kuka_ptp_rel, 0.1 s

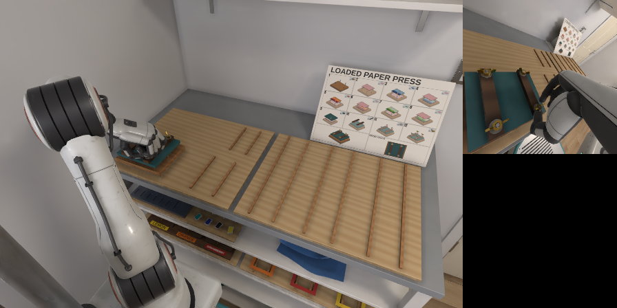R joints -57 12 108 -65 90 94, 435 314 81, 2 -3 -100, 66 -75 3, 13, tips 24 42 155, 25 91 156, 9 62 100, -14 58 89, -30 56 82. Torso joints 444. Base. Camera -103 -316 742, 66 36 -66, 44 -90 -5

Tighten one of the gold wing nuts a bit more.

PTP_REL {A1 0.16, A2 -0.43, A3 -0.68, A4 -0.28, A5 0.36, A6 -2.03}
GRIP(14.5)
SET_index({index_x -0.3, index_y -1.3, index_z 0.1})
SET_middle({middle_x 0.3, middle_y 0.1, middle_z 3.0})
SET_ring({ring_x 0.0, ring_y 0.6, ring_z 1.1})
